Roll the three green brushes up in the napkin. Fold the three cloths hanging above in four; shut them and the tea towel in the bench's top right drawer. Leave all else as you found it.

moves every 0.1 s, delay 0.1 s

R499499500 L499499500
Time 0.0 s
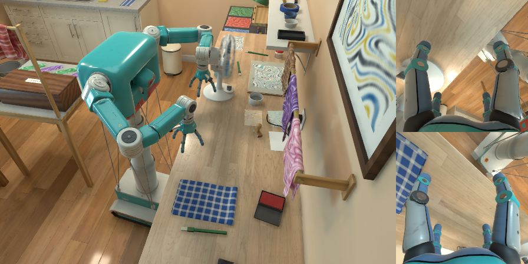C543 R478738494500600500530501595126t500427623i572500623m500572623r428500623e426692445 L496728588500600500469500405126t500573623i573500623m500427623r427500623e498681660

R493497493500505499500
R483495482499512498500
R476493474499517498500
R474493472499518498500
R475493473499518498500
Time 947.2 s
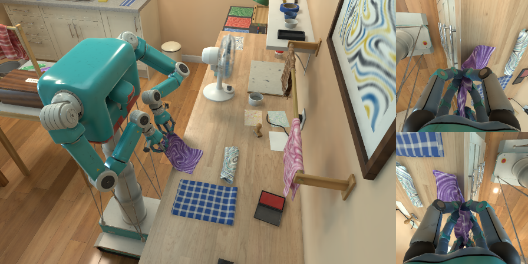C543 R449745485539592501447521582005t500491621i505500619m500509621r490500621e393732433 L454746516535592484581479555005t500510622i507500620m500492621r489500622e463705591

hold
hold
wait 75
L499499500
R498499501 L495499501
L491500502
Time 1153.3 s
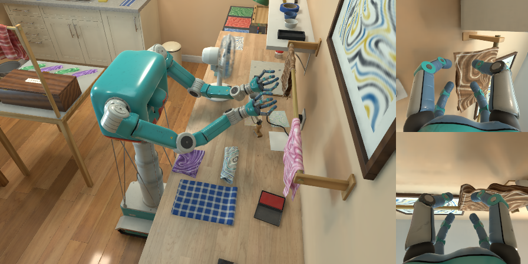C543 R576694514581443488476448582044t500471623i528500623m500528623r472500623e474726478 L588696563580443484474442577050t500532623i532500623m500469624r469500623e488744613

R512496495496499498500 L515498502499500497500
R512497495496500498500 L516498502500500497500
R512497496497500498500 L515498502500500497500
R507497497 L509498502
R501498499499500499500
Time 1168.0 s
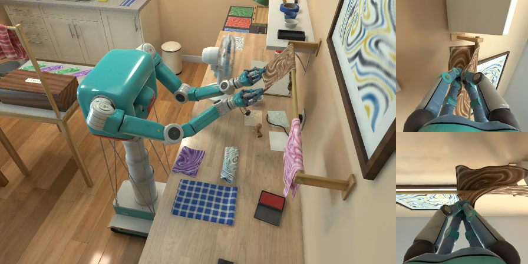C543 R560686521581444484475442577000t500495625i507500628m500507628r495500627e461721486 L571690568581444484475441577000t500505625i508500626m500492628r493500625e468746601

hold
hold
hold
hold
hold
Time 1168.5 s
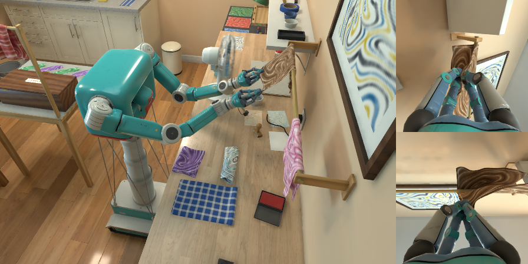C543 R559687521581444484475442577000t500495625i507500628m500506628r495500627e458721487 L570690568581444484475441577000t500505625i508500626m500492628r493500625e465746602

hold
hold
hold
hold
hold
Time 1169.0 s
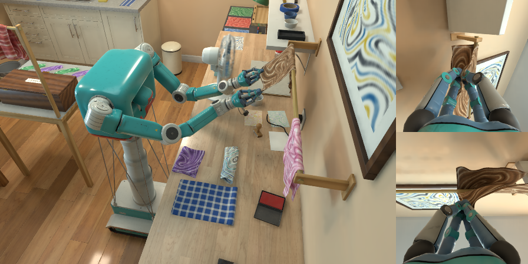C543 R559687521581444484475442577000t500495625i507500628m500506628r495500627e458721487 L571690568581444484475441577000t500505625i508500626m500492628r493500625e465746602

R499498500 L499498500
R499494500e499496501 L499494500e502495505
R498487500e499490501 L498486500e503488509
R498480501e499483502 L498479501e504481511
R498474501e499480502 L498475501e504477509
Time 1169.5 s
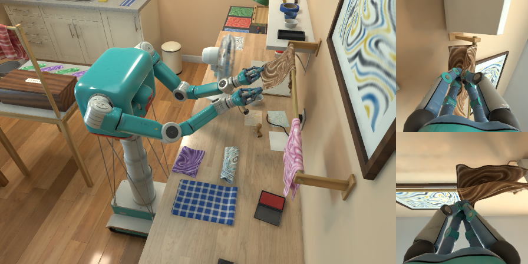C543 R560684521581444484475442577000t500495625i507500628m500506628r495500627e458719487 L571687568581444484475441577000t500505625i508500626m500492628r493500625e466744603

R499472500e500478501 L499472500e504476507
R499475500e500479501 L499474500e504477506
R499478500e499480501 L499477500e503478507
R499479500e499480501 L499479501e502478508
R499477500e499479501 L499478500e503477507
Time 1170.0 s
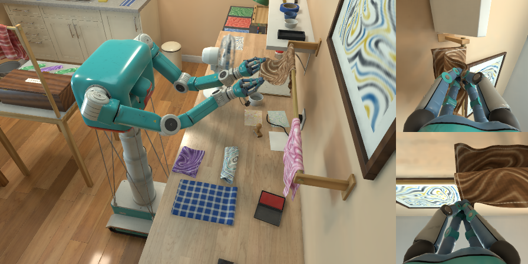C543 R560671521581444484475442577000t500495625i507500628m500506628r495500627e457708488 L571674568581444484475441577000t500505625i508500626m500492628r493500625e468731607

R498477500e500479501 L499477500e503477507
R498478501e500479500 L499477500e503477508
R499479500e500480501 L498478501e503478508
R499478500e499480501 L498479501e503477508
R499482500e499481501 L499482500e503476510
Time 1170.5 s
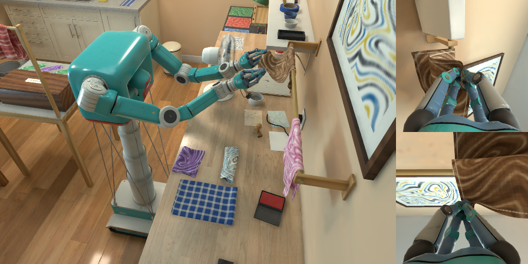C543 R560660521581444484475442577000t500495625i507500628m500506628r495500627e457696488 L571663568581444484475441577000t500505625i508500626m500492628r493500625e469719611

R498487501e499485501 L499488500e503480511
Le502490507
hold
hold
hold
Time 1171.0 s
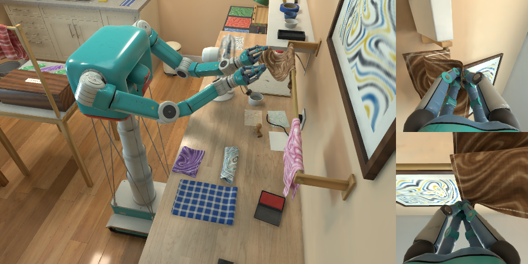C543 R560656521581444484475442577000t500495625i507500628m500506628r495500627e457690488 L571659568581444484475441577000t500505625i508500626m500492628r493500625e470711615

hold
R499498500
Rr520500489
Rr520500489 B497500500
Rr520500489 B486500500
Rr520500489 B472500500
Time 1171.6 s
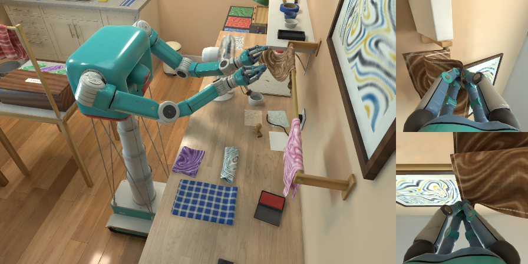C543 R559656521581444484475442577000t500495625i507500628m500506628r495500627e456690489 L571659568581444483475441577000t500505625i508500626m500492628r493500625e470711615

R492495501r520500489 B459500500
Rr520500489 B452500499
Rr520500489 B452500499
Rr520500489 B459500499
Rr520500489 B473500499
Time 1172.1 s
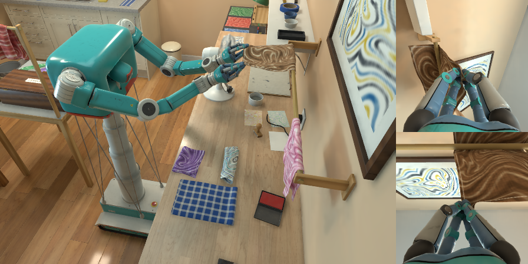C543 R535655526581444484475442577000t500495625i507500628m500507628r495500627e436691492 L547659573581444484475441577000t500505625i508500626m500492628r493500625e449711619

Rr520500489
Rr520500489
Rr520500489
Rr520500489
Rr520500489
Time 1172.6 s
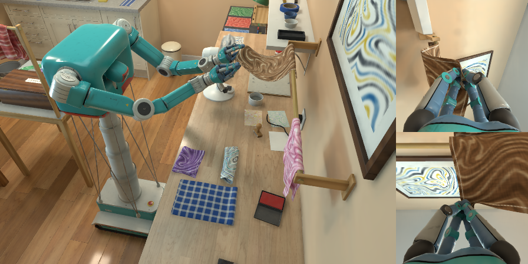C543 R533656526581444484475442577000t500495625i507500628m500507628r495500627e429690494 L544659573581444483475441577000t500505625i508500626m500492628r493500625e443711621

Rr520500489
Rr520500489
Rr520500489
Rr520500489
Rr520500489
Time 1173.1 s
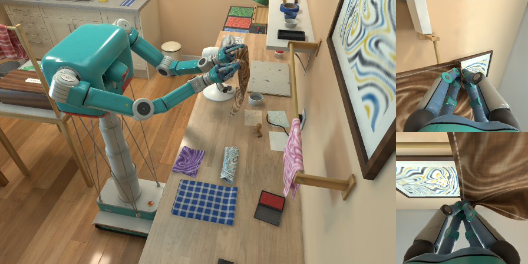C543 R532656526581444484475442577000t500495625i507500628m500506628r495500627e429690494 L544659573581444483475441577000t500505625i508500626m500492628r493500625e443711621

Rr520500489
Rr520500489
Rr520500489
Rr520500489
Rr520500489
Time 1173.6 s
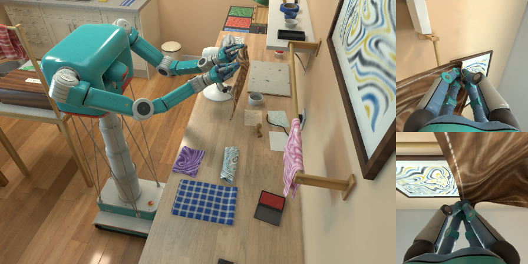C543 R532656526581444484475442577000t500495625i507500628m500506628r495500627e429690494 L543659573581444483475441577000t500505625i508500626m500492628r493500625e443711621

Rr520500489
Rr520500489
Rr520500489
Rr520500489
Rr520500489
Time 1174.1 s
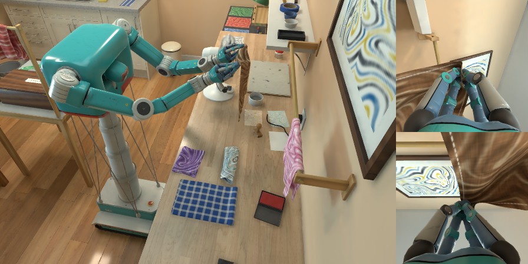C543 R532656526581444484475442577000t500495625i507500628m500506628r495500627e429690494 L543659573581444483475441577000t500505625i508500626m500492628r493500625e443711621

Rr520500489
Rr520500489
Rr520500489
Rr520500489
Rr520500489
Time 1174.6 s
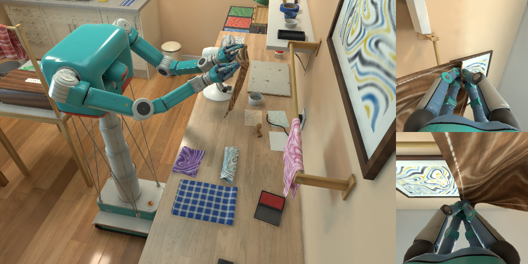C543 R532656526581444484475442577000t500495625i507500628m500506628r495500627e429690494 L543659573581444483475441577000t500505625i508500626m500492628r493500625e443711621

Rr520500489
Rr520500489
Rr520500489
Rr520500489
R498499500500500501500r520500489 L498499500500500501500
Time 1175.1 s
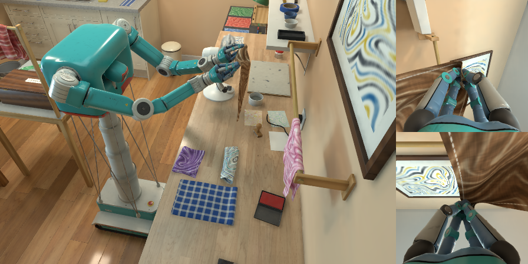C543 R532656526581444484475442577000t500495625i507500628m500506628r495500627e429690494 L543659573581444483475441577000t500505625i508500626m500492628r493500625e443711621

R494500497501500503500r520500489 L494501498502502504500
R490501494502500506500r520500489 L489501496503503507500e487513492
R488501492502500508500r520500489 L485499496503504508500
R486501491502500509500r520500489 L483499495504505509500
R484502490502500510500r520500489 L482501494505506511500
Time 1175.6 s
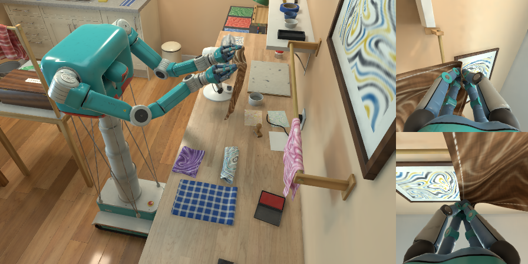C543 R528657523586453482481438576000t500495625i507500628m500506628r495500627e427696491 L539660572586453478485437576000t500505625i508500626m500492628r493500625e439715619

R483503489502500511500r520500489 L482504493505507513500
R483503488502500511500r520500489 L481504492505507514500
R484503488503501512500r520500489 L480503491506507514500
R484503489503500512500r520500489 L480502492506507514500
R485502491502497512500r520500489 L480502493503505514500
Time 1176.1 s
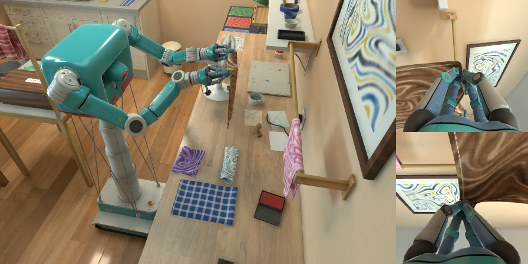C543 R520660517594473481495432573000t500495625i507500628m500506628r495500627e420705486 L529663567590477463510428569000t500505625i508500626m500492628r493500625e444708639

R486502490502494513500r520500489 L480503493501502515500
R486502490502493514500r520500489 L479502493500501515500
R486501491501492515500r520500489 L478501493500501515500
R487501492501492515500r520500489 L478501494500501515500t500485491
R488501492502492514500r520500489 L478502494500500515500
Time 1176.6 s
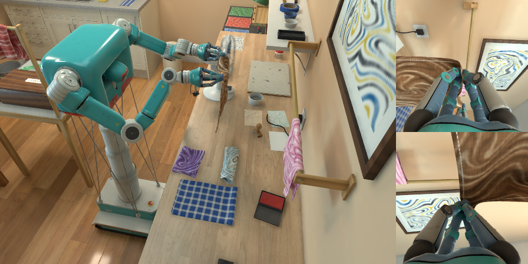C543 R513663513600499492505430571000t500495625i507500628m500506628r495500627e418708479 L519665564591503460532433567000t500505624i508500626m500492628r493500625e448701644

R488501492502492514500r520500489 L478501494500500515500
R487501491502491514500r520500489 L478502494500501515500
R487502492502491514500r520500489 L479502494500501515500
R487502492502492515500r520500489 L478502494500501515500
R488501492502492515500r520500489 L478501494500501515500
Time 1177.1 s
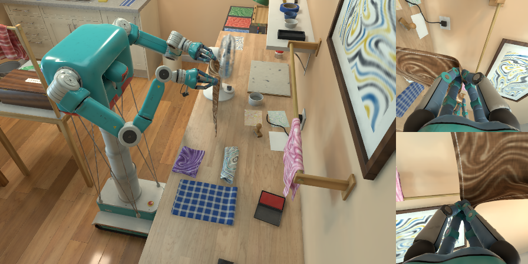C543 R507665509597524508512430570000t500495625i507500628m500506628r495500627e419705471 L507668560587528459550445567000t500504624i508500626m500492628r493500625e451697640

R488501492502492515500r520500489 L479501494500500515500e505497482
R489502492501492514500r520500489 L479501493500500515500e505496481
R490502492501492514500r520500489 L480502493500500515500e505495482
R491502494500493511500r520500489 L481501493498497515500
R493502496498494508500r520500489 L481502492497494515500
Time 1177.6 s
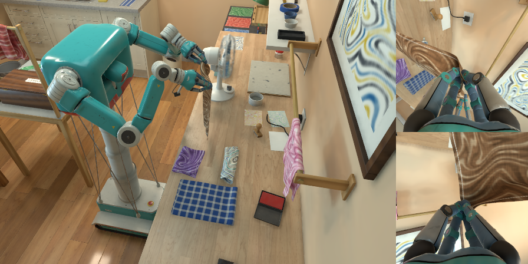C543 R501667505585548522520433571000t500495625i507500628m500506628r495500627e421699465 L496670557576550458563461567000t500504624i508500626m500492628r493500625e454695631

R495502496497494507500r520500489 L482502492496492514500
R496501496497494506500r520500489 L483501492496492513500e503495480
Rr520500489 L488500495497495509500e503494489
R499499500499499502500r520500489
R499499501500500501500r520500489
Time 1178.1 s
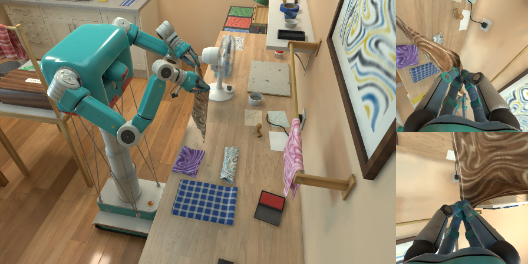C543 R499669503578557527520438576000t500495625i507500628m500506628r495500627e423696463 L489672553568563463561479576000t500504624i508500626m500492628r492500625e456692621

Rr520500489 L499498500
Rr520500489
Rr520500489
Rr520500489
Rr520500489
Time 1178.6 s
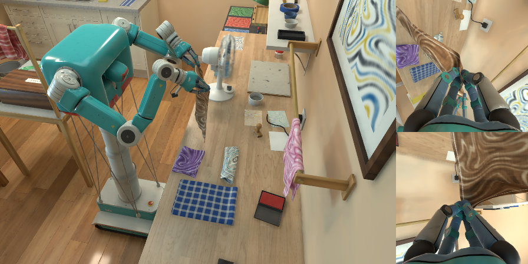C543 R499669503577558527520438576000t500495625i507500628m500506628r495500627e423696463 L489672553568563463561479576000t500504624i508500626m500492628r492500625e456692621

Rr520500489
Rr520500489
Rr520500489
Rr520500489
Rr520500489
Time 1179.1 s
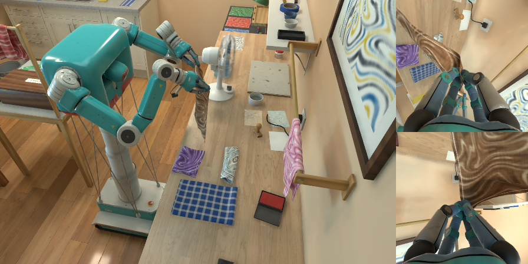C543 R499669503577558527520438576000t500495625i507500628m500506628r495500627e423696463 L489672553568563463561479576000t500504624i508500626m500492628r492500625e456692621

Rr520500489
Rr520500489
Rr520500489
Rr520500489
Rr520500489
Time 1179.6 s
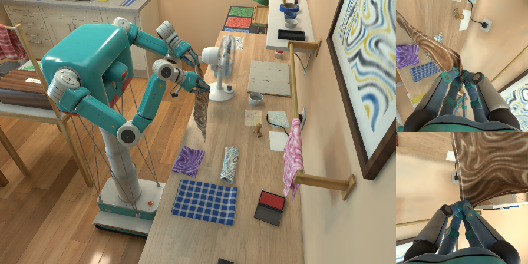C543 R499669503577558527520438576000t500495625i507500628m500506628r495500627e423696463 L489672553568563463561479576000t500504624i508500626m500492628r492500625e456692621

Rr520500489
Rr520500489
Rr520500489
Rr520500489
Rr520500489
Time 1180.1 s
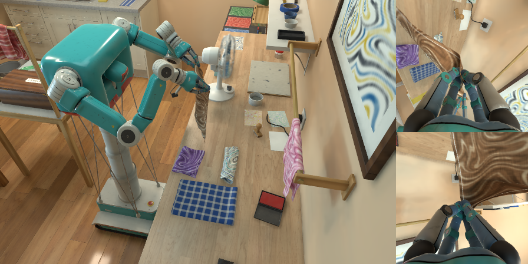C543 R499669503577558527520438576000t500495625i507500628m500506628r495500627e423696463 L489672553568563463561479576000t500504624i508500626m500492628r492500625e456692621

Rr520500489
Rr520500489
Rr520500489
Rr520500489
R498499500500499500500r520500489 L497499500500499501500
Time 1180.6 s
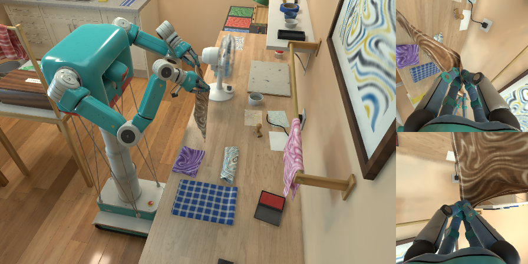C543 R499669503577558527520438576000t500495625i507500628m500506628r495500627e423696463 L489672553568563463561479576000t500504624i508500626m500492628r492500625e456692621

R497500498499497502500r520500489 L492500497498496506500e502495494
R497501497497496505500r520500489 L486500492496493511500e505488492
R497501496497495506500r520500489 L483501491496492514500e509479497
R496502497497494506500r520500489 L482501491496492514500e511474502
R496502498497494506500r520500489 L482502493496492514500e510474504
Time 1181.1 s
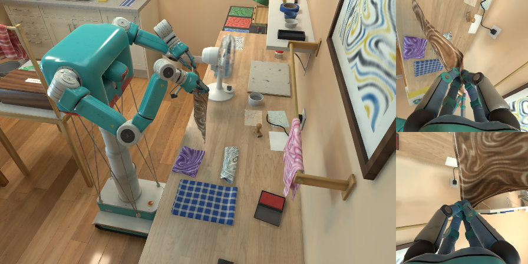C543 R498670502571563530519442579000t500495625i507500628m500506628r495500627e423694461 L483673550561572466556492583000t500504624i509500626m500492628r492500625e458687618

R496501497497494506500r520500489 L482501493496491514500e508478501
R496501496497494506500r520500489 L483501492495491514500e505483497
R496502496497495506500r520500489 L483501491495492514500e503488495
R497502497497495506500r520500489e502489492 L483502492496492514500e502490494
R497502498497494506500r520500489 L482502492496492514500e501494492
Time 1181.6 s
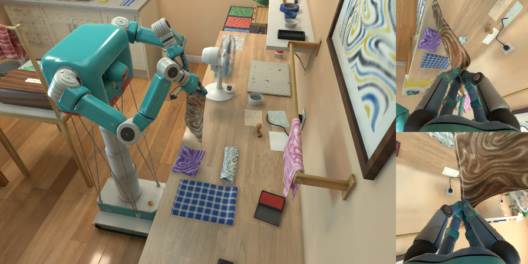C543 R496672500560573533517448584000t500495625i507500628m500506628r495500627e425690460 L474675546546583468541512590000t500504624i509500626m500492628r493500625e462676618

R496501497497494506500r520500489e502488490 L482501492495492514500e500494494
R496502497497494506500r520500489e501488490 L482501491495492514500e501494496
R496501497497494506500r520500489e501488491 L483502491496492514500e501494496
R496502499497494505500r520500489e501489493 L483503490496492514500e501495496
R496503499495492503500r520500489e500488490 L483503488495491513500e500496496
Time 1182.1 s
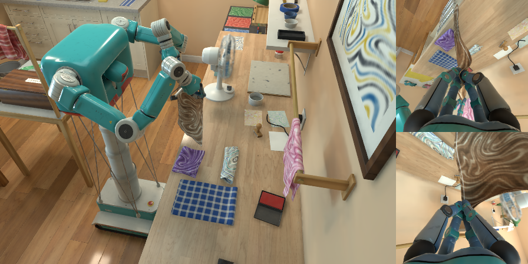C543 R495674499548581534513455588000t500495625i507500628m500506628r495500627e426683455 L465677541528590467522527594000t500504624i509500626m500492628r493500625e463672615

R496503499493489501500r520500489e499486487 L482503486494490512500e500496495
R495503499492488500500r520500489e498487488 L482504484494490511500e500496494
R495504500493488500500r520500489e499491493 L482504483495490511500e500495494
R496504501493487500500r520500489 L482504484495489511500e500495494
R496504501492487500500r520500489 L483504484495489511500e500496495
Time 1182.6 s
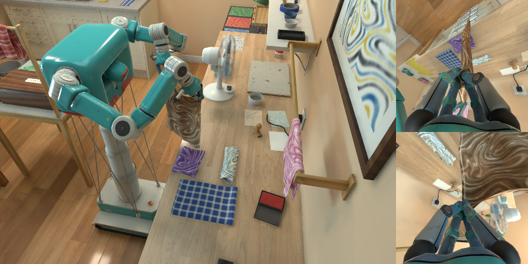C543 R493677498540586533495466594000t500495625i507500628m500507628r495500627e425677450 L455679533515591462497538592000t500503624i509500626m500492628r492500625e463670612

R495504501492488500500r520500489e500491496 L483505483494489511500e500498495
R495503501493488500500r520500489e499489493 L482505483494490511500
R495504500493488500500r520500489e500490495 L481504484495490511500
R495504500492488500500r520500489 L482504484495489512500
R496504501492488500500r520500489 L483505483494489512500
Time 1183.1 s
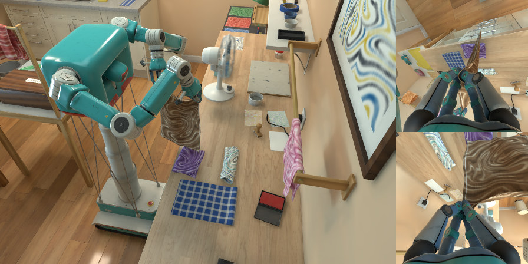C543 R491680498532590529473480594000t500495625i507500628m500507628r495500627e425673448 L446682524504590456470544585000t500503624i509500626m500492628r493500625e462671608

R496503501493488500500r520500489 L485504485495491510500
R497501501496493500500r520500489 L490502492497495506500
Rr520500489 L496500497499498502500
Rr520500489
Rr520500489
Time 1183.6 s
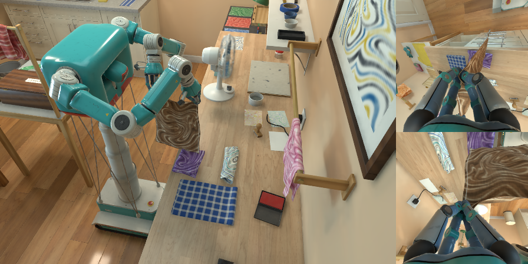C543 R490682498529592525461487591000t500495625i507500628m500507628r495500627e426671448 L441684518499587451456544578000t500503623i509500626m500492628r492500625e460676603

Rr520500489
Rr520500489
R498499501r520500489
Rr520500489
Rr520500489
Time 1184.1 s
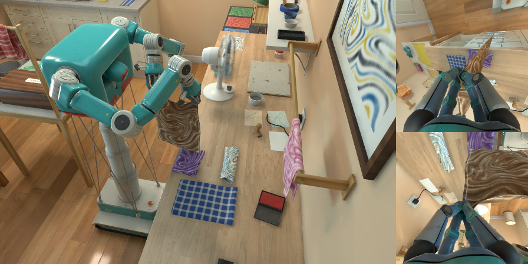C543 R490682499529592525461487591000t500495625i507500628m500507628r495500627e426671448 L441684518499587451456544578000t500503623i509500626m500492628r492500625e460676603

Rr520500489
Rr520500489
Rr520500489
Rr520500489
Rr520500489
